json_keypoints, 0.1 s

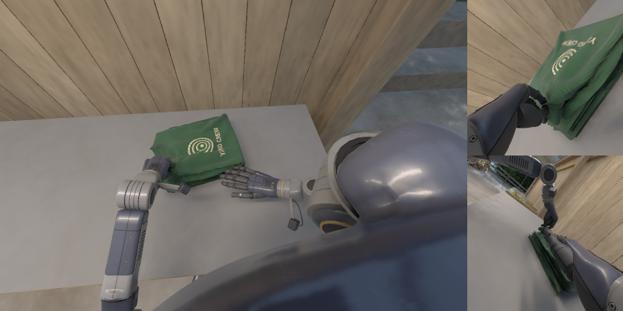R 266 -170 82, 34 33 -88, 62 62 47, 28, tips 55 104 74, 26 141 101, 4 153 102, -17 145 97, -40 123 85. L 454 52 105, 21 9 -97, -87 47 -14, 0, tips 16 -56 120, 20 -67 126, 5 -39 120, -13 -51 121, -27 -53 109. Base. Head -28 58. Camera 92 -33 688, 47 -25 -85, -47 -88 0
{"right": {"points": [225.6, -210.0, 187.9, 250.9, -185.5, 70.7, 281.1, -155.4, 93.4], "thumb": [55.5, 103.7, 74.0], "index": [26.4, 140.5, 100.7], "middle": [4.3, 153.3, 102.3], "ring": [-17.4, 144.7, 97.5], "little": [-39.9, 122.5, 84.7]}, "left": {"points": [428.7, 41.2, 222.3, 445.2, 56.8, 104.1, 462.6, 47.3, 106.9], "thumb": [16.1, -56.1, 119.7], "index": [20.3, -66.9, 125.6], "middle": [4.9, -38.7, 119.9], "ring": [-12.8, -51.3, 121.1], "little": [-27.2, -52.7, 108.7]}, "base": [0.0, 0.0, 0.000], "head": [-0.489, 1.014]}

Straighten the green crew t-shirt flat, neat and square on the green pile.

{"right": {"points": [225.7, -209.9, 187.9, 251.1, -185.4, 70.7, 281.1, -155.4, 93.3], "index": [26.3, 142.5, 97.5], "middle": [4.3, 152.7, 102.8], "ring": [-17.5, 144.8, 97.3], "little": [-40.0, 122.1, 85.2]}, "left": {"points": [428.0, 41.2, 217.8, 443.6, 58.6, 99.7, 461.2, 49.6, 102.4], "thumb": [19.7, -78.5, 105.1], "index": [20.2, -45.8, 117.7], "middle": [5.5, -38.0, 119.0], "ring": [-12.8, -51.9, 121.1], "little": [-27.1, -52.6, 108.8]}, "head": [-0.488, 1.014]}
